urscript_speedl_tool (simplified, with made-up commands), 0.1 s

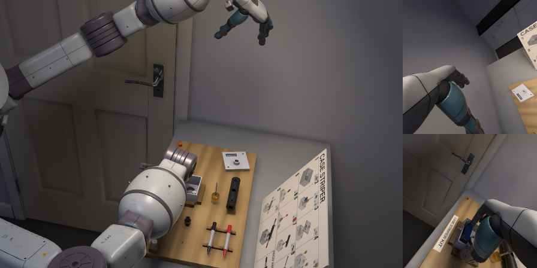R -1 1082 1085, 2 100 8, 19 -9 98, 44, tips 22 14 153, 21 102 154, 9 55 93. L 166 680 1332, -21 93 30, -97 -16 -21, 119, tips 21 14 152, 30 -130 154, 6 -130 154. Base. Camera 1157, 4 63 78, 100 -6 0

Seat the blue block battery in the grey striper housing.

right: speedl(in_tool([0.004, -0.007, 0.001, 0.00, 0.00, 0.00]), a=5)
right: rq_move(161)
right: set_thumb([0.000, 0.000, 0.000])
right: set_index([0.000, 0.000, 0.000])
right: set_middle([0.000, 0.000, 0.000])
left: speedl(in_tool([0.000, 0.000, 0.000, 0.00, 0.00, 0.00]), a=5)
left: rq_move(0)
left: set_thumb([0.000, 0.000, 0.000])
left: set_index([0.000, 0.000, 0.000])
left: set_middle([0.000, 0.000, 0.000])
set_base([0.000, 0.000, 0.00])
